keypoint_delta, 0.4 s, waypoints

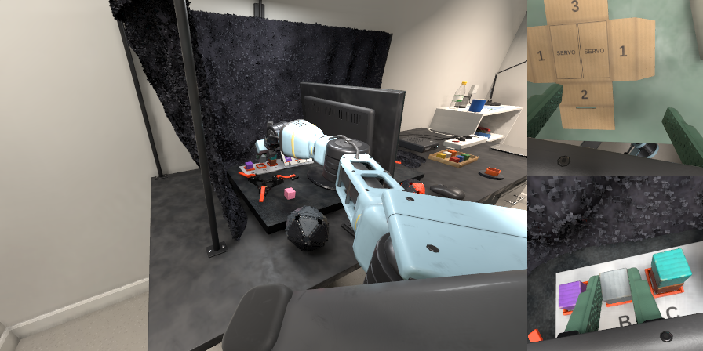R -7 343 860, -30 70 65, 91 0 42, 29. L -265 245 -227, -9 98 -19, -17 17 97, 110. Base. Head -69 27. Camera 1190, 0 46 89, 100 0 0

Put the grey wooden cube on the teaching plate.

R495513504507501504493501497 L500500500 B500500500 E500500
